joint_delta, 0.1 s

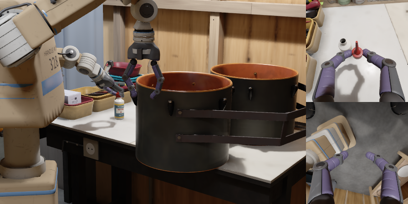R joints 123 -13 -106 81 -71 34 -149, 345 13 293, 0 0 -100, 91 -42 0, 39, tips 0 -28 146, 0 28 147. L joints -35 49 36 102 -26 -42 169, 323 702 128, 56 52 -64, 69 -73 0, 20, tips 0 19 146, 0 -17 146. Torso joints 520. Camera 170 -1391 628, 14 96 -25, 99 -14 1

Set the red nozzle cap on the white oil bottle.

R501500500500500500500501t500499500i500500500 L530484522467482504468485t500492498i500511496
